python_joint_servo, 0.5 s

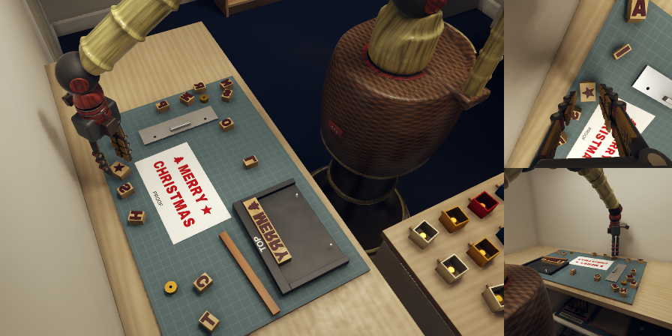R joints 12 52 18 55 0 55 -130, 784 -158 65, 0 0 -100, -89 -46 0, 44. Torso joints 245. Base. Camera 821 562 887, -31 -51 -80, -86 52 0
arm.servo_j([0.209, 0.909, 0.318, 0.954, 0.004, 0.955, -2.261])
arm.gripper.move(0.044)
torso.move(0.245)
base.move(0.000, 0.000, 0.000)

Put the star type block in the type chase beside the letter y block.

arm.servo_j([0.207, 0.907, 0.319, 0.956, 0.003, 0.952, -2.257])
